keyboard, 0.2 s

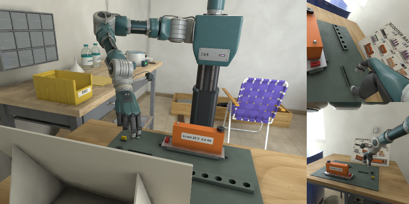R -60 344 624, 0 100 0, 34 0 -94, 42, tips 15 18 124, 24 75 125, 6 75 125, -10 41 66, -22 39 59. Base. Camera 1250, 1 35 94, 100 -4 0

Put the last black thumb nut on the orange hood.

> a27 f6 s1 i1 q7
